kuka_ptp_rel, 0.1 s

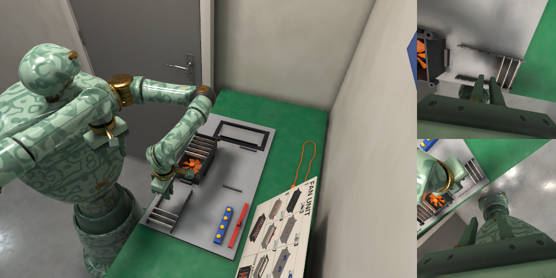R joints 132 9 -85 108 -91 107 -111, 312 30 293, 0 1 -100, -4 -100 -1, 40. L joints 101 35 -94 115 -123 104 67, 424 117 99, -1 0 -100, 32 -95 0, 13. Torso joints 293. Camera 887 -198 918, -46 53 -71, 76 65 -1

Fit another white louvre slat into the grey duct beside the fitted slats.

R: PTP_REL {A1 0.01, A2 -0.05, A3 0.00, A4 -0.03, A5 0.00, A6 0.01, A7 0.01}
L: PTP_REL {A1 -1.16, A2 -1.73, A3 -0.38, A4 -1.56, A5 -0.81, A6 -0.79, A7 0.63}
